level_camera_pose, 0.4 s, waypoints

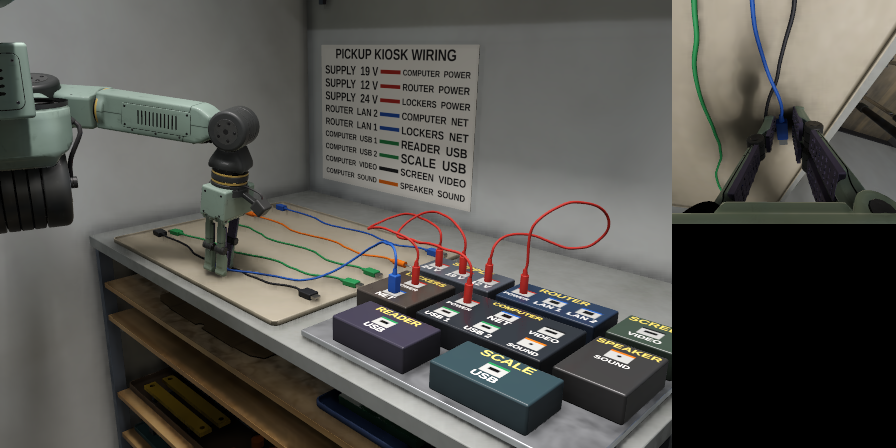R -208 379 1061, -15 98 8, -48 0 -88, 22. Base. Camera 1207, 0 28 96, 100 1 0
R448595515485598508452500412022 B500500500

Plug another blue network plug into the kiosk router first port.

R447595514
